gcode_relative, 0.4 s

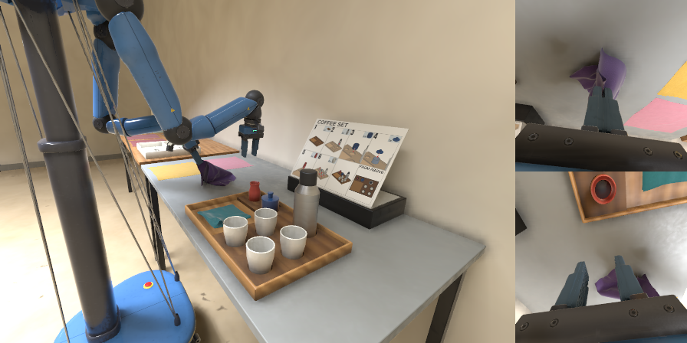R 511 -160 997, 0 17 -99, -100 0 0, 40. L 369 72 926, 45 0 -89, 0 100 0, 2. Base. Camera -16 -1034 1233, 52 80 -30, 84 -54 2

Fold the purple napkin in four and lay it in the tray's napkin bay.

T2 G91 G1 X-39.4 Y0.3 Z-41.8 A-0.1 B1.2 C-0.4 S4.9
